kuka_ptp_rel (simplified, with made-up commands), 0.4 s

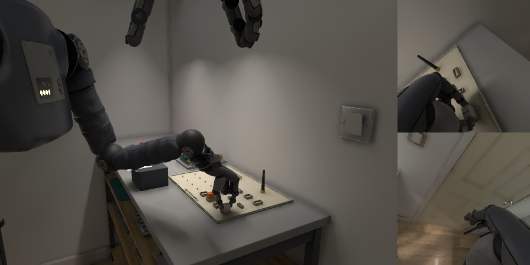R joints 118 73 -77 132 91 -95 58, 400 -270 454, 0 0 -100, 100 0 0, 96, tips 15 -12 123, 21 106 124, 4 106 125, -13 107 122, -28 104 102. L joints 13 12 -28 104 -12 -87 51, 516 157 36, 0 -1 -100, -92 -39 1, 6, tips 15 -31 124, 16 -62 125, 7 -44 68, -10 -40 60, -21 -40 54. Torso joints 820. Base. Camera 390 -574 414, 6 97 -21, 100 -6 0

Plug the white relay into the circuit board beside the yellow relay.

R: PTP_REL {A1 0.07, A2 -0.15, A3 0.02, A4 0.06, A5 0.03, A6 -0.09, A7 0.19}
L: PTP_REL {A1 0.10, A2 1.80, A3 2.44, A4 6.89, A5 2.38, A6 -5.69, A7 -2.91}
L: GRIP(0.0)
L: SET_middle({middle_x 0.1, middle_y -0.1, middle_z -2.8})
L: SET_ring({ring_x 0.0, ring_y 0.0, ring_z -1.0})
L: SET_little({little_x -0.9, little_y -0.6, little_z -2.5})
